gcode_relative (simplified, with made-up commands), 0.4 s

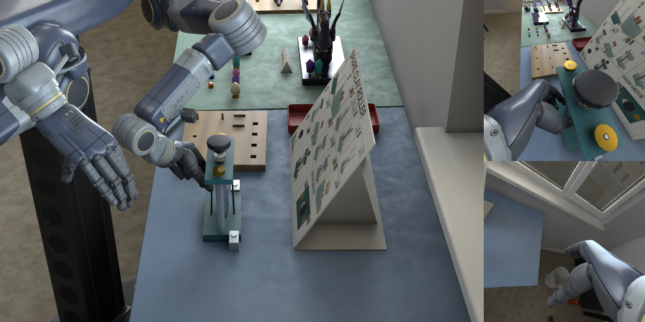R 362 -471 386, 0 0 -100, 100 0 0, 96, tips 15 -12 123, 21 106 124, 4 106 125, -13 107 122, -28 104 102. L 311 -52 103, 57 14 -81, 44 -89 15, 14, tips 15 -26 124, 15 -68 125, 6 -43 74, -10 -40 66, -22 -39 59. Base. Camera 1014 -1256 1100, -38 73 -56, 90 44 -3

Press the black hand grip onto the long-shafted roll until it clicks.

T2 G91 G1 X2.6 Y1.0 Z0.2
T2 M100 (index) -0.7 0.9 0.0
